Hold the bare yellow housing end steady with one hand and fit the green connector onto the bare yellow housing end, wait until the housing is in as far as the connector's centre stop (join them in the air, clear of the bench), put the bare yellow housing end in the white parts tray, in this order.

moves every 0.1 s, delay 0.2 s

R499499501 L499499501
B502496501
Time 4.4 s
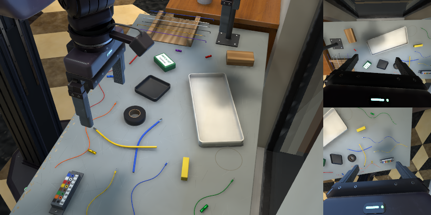C545 R473607360500600500462500408110e402508353 L543611438500600500462500408110e506534503

B507486505
L499500500 B513473511
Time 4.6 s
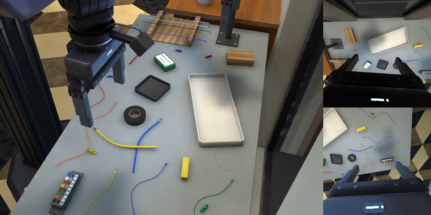C545 R473607360500600500462500408110e402508353 L543611438500600500462500408110e506534502

B519462515
B524454517
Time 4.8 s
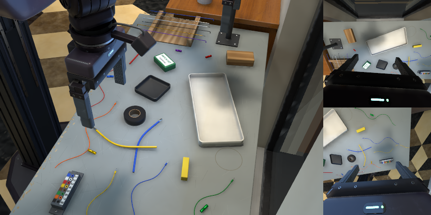C545 R474607358500600500463500407110e403508350 L543611437500600499463500407110e506534500

B527449519
B526449519
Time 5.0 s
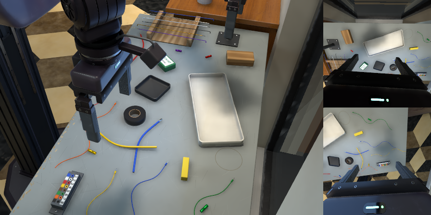C545 R478607349500600500465500406110e406508341 L545611430500600500465500406110e506534493

B524453518
B520461515
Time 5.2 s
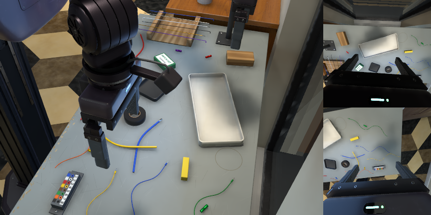C545 R483608337500600501468501405110e411509329 L547611420500600500468500405110e506534484

B515471512
B509483507
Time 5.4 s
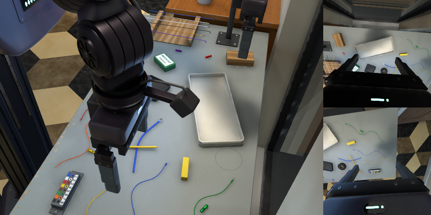C545 R487608328500600501471501404110e415508317 L549611412500600501470500405110e507534475

hold
hold
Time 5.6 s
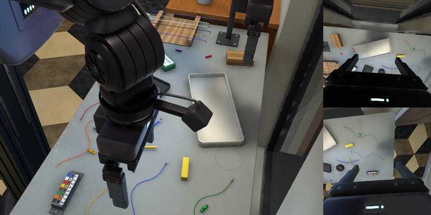C545 R489608323500600501472501404110e419508310 L550611408500600501472500404110e507533470

hold
hold
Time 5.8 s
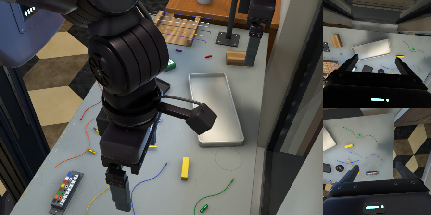C545 R490608323500600501472500404110e420508308 L551611408500600500472500404110e507533469

hold
hold
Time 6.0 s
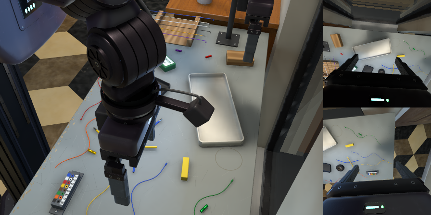C545 R489607324500600500472500404110e419508308 L550611410500600500472500404110e507533469

hold
hold
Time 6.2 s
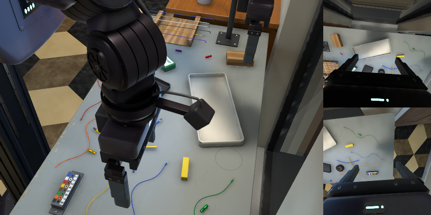C545 R490607323500600500472500404110e420508308 L550611409500600500472500404110e507534468

hold
hold
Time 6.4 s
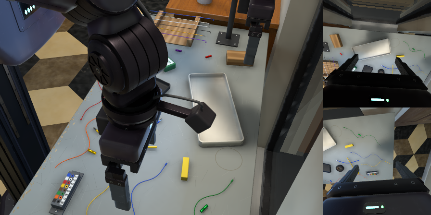C545 R490608323500600501472500404110e420508308 L550611408500600500472500404110e507534468

R498499499
R497499496501500500500
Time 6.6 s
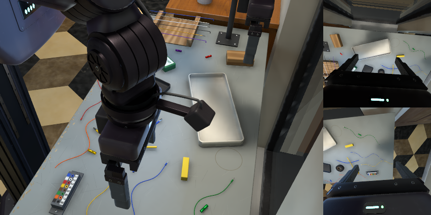C545 R490607323500600500472500404110e419508308 L550611409500600500472500404110e507534468

R495497494502501500500
R492496492502501499500
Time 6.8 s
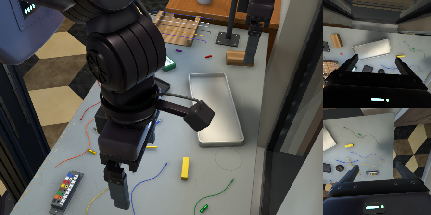C545 R489607323500600501472501404110e419508308 L550611409500600500472500404110e507534468

R489496490503501499500
R486496489505501499500
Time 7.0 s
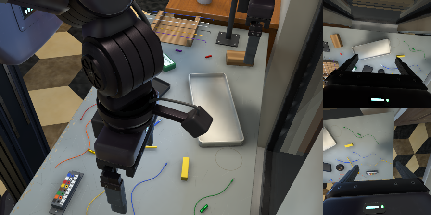C545 R488607321500600502471502404110e418509307 L550611408500600500472500404110e507534468

R485497488506500499500
R483498489507500499500
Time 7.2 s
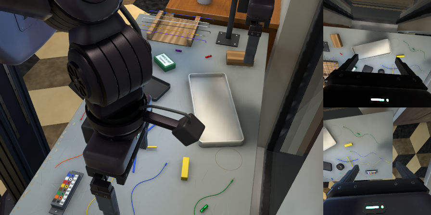C545 R486606318501600505471505405110e414510305 L550611408500600500472500404110e507534468

R481500491508499498500 L499500501
R481502495510498497500
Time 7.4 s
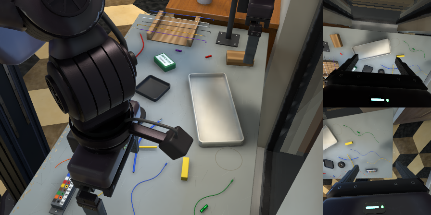C545 R482606316502599511471511405110e409512303 L550611408500600500472500404110e507534468

R481504499512498497500
R482506503513497497500
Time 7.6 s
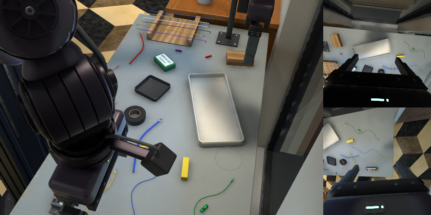C545 R478606314504598518472518406110e403516300 L550611408500600500472500404110e507534468

R484508507514496495500
R487509512515495494500
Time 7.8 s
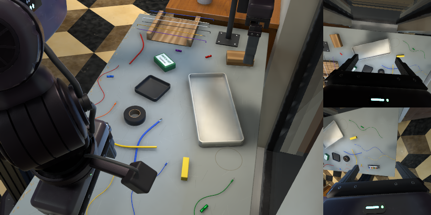C545 R474607313506596528474528408110e396521297 L550611408500600500472500404110e507534468

R491511517516494494500e486538487
R495513520516494493500e492542488
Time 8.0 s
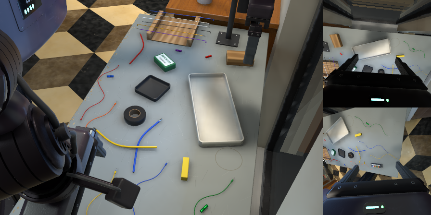C545 R471609315509592539479540411110e391528294 L550611408500600500472500404110e507534468

R500514524515495493500e498544490
R505514527514495494500e503547489
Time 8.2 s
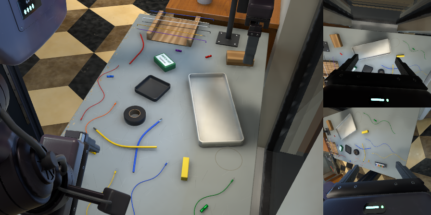C545 R470612319511586550486552416110e387536291 L550611408500600500472500404110e507534468

R509515529514494494500e511548491
R512516532512493495500e516546493
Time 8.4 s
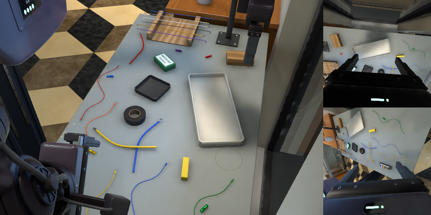C545 R471615324514579560492562422110e385546289 L550611408500600500472500404110e507534468

R515517535510493496500e524545495
R518516538508492497500e532540497
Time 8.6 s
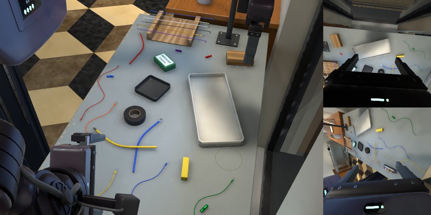C545 R474619330514571569499570429110e387555287 L550611408500600500472500404110e507534468

R519515540506491498500e539536499
R518515540503490498500e543528501
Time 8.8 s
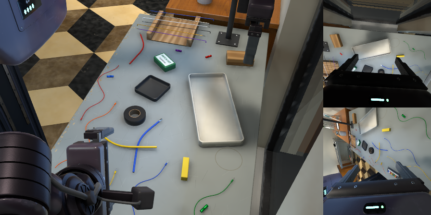C545 R477623338511565575504575434110e392565286 L550611408500600500472500404110e507534468

R516516541501489499500e546522504
R514515540498488499500e549514506
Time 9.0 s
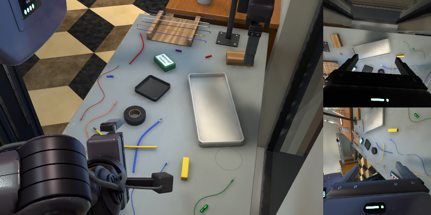C545 R482626347506562578510578438110e400572286 L550611408500600500472500404110e507534468

R512514537495486499500e551504508
R510514533492486499500e552499511
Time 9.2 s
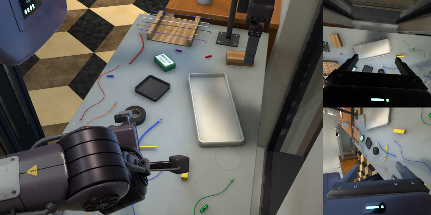C545 R486630356499562579516578439110e409577287 L550611408500600500472500404110e507534468

R508515528490486499500e550492513
R507515522488486498500e548486515
